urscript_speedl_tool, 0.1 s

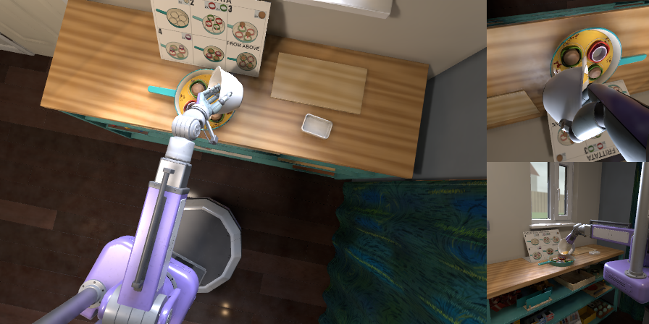R -58 906 309, 76 17 63, -43 86 29, 0, tips 16 41 121, 21 54 121, 5 52 122, -13 53 119, -27 50 106. Base. Camera 1105, 0 100 8, 100 0 0

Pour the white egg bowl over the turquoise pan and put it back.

speedl(in_tool([-0.004, 0.000, -0.005, 0.02, 0.00, -0.04]), a=5)
rq_move(254)
set_thumb([0.000, 0.000, 0.000])
set_index([0.000, 0.000, 0.000])
set_middle([0.000, 0.000, 0.000])
set_ring([0.000, 0.000, 0.000])
set_little([0.000, 0.000, 0.000])
set_base([0.000, 0.000, 0.00])
